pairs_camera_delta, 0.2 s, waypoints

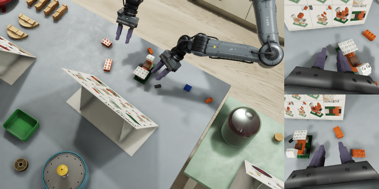R -96 -273 1673, -28 90 33, -92 -35 18, 42. L 69 -96 1612, -63 62 46, -48 -78 40, 34. Camera 1484, 0 -45 -89

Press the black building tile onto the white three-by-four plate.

R: position x=+0 y=+0 z=+0 | L: position x=+27 y=+26 z=+23 rotation rx=+0.6 ry=+7.2 rz=+12.5 grip=-1
